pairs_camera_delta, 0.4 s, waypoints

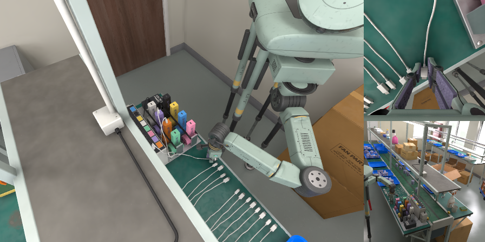R 151 191 978, -1 57 82, -1 -82 57, 15. Base. Camera 928, 0 -57 -82

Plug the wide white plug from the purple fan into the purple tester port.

position x=-27 y=-59 z=-125 rotation rx=-0.8 ry=-12.0 rz=-0.7 grip=-15 | base forward=+0 left=+0 turn_left=+0.0
